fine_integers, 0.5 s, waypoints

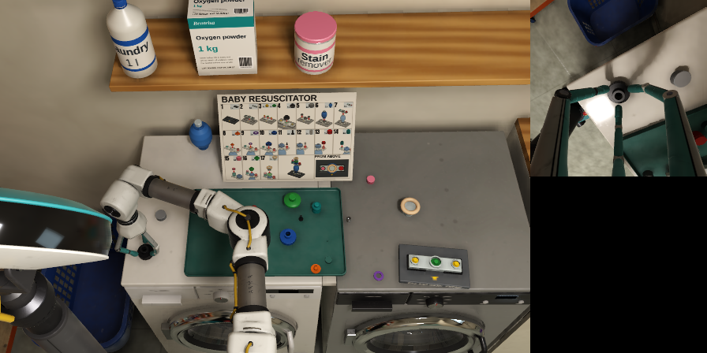R 515 159 31, 0 0 -100, 55 -84 0, 42, tips 0 -27 200, 24 13 200, -24 14 200. Base. Camera -200 -289 1564, 54 5 -84, 3 -100 -4
51510,15863,3073,-30081,-8999,30,4151,0,-2697,19983,2355,1335,20002,-2378,1364,19964,0,0,0

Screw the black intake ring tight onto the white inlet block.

51503,15862,3085,-30086,-9000,30,2275,0,-1617,19981,1428,813,20000,-1584,884,19962,0,62,-2
